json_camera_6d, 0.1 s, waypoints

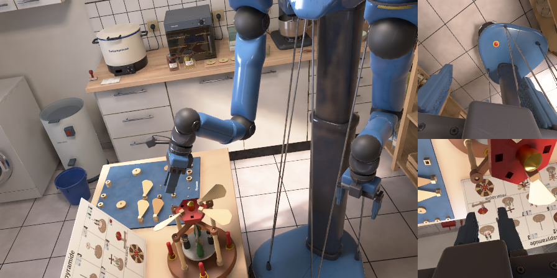R -122 146 1079, -27 89 37, 21 43 -88, 30. L 451 206 1058, 13 81 57, -75 -29 59, 94. Base. Camera 1008, -14 -81 -57
{"right": {"position": [-0.122, 0.146, 1.079], "rotation": [0.940, 0.162, 0.300, 0.206, 0.432, -0.878], "gripper": 0.030}, "left": {"position": [0.451, 0.206, 1.058], "rotation": [-0.648, 0.508, -0.567, -0.749, -0.294, 0.594], "gripper": 0.094}, "base": [0.000, 0.000, 0.000]}

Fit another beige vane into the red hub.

{"right": {"position": [-0.129, 0.140, 1.090], "rotation": [0.958, 0.186, 0.217, 0.119, 0.431, -0.894], "gripper": 0.030}, "left": {"position": [0.451, 0.206, 1.058], "rotation": [-0.648, 0.508, -0.567, -0.749, -0.293, 0.594], "gripper": 0.094}, "base": [0.000, 0.000, 0.001]}
